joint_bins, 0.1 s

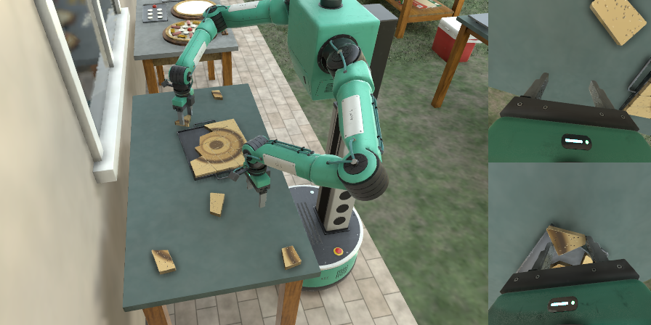R joints 72 37 -94 95 -106 77 92, 580 -170 69, 0 0 -100, -52 -85 0, 66. L joints 57 74 -90 129 62 -71 73, 377 340 68, 0 -1 -100, 25 -97 1, 83. Torso joints 774. Base. Camera 577 1217 1039, -13 -73 -67, -98 19 -1

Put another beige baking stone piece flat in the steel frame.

128 129 126 134 127 126 112 130 125 142 128 125 132 137 112 193 128 128 128 128
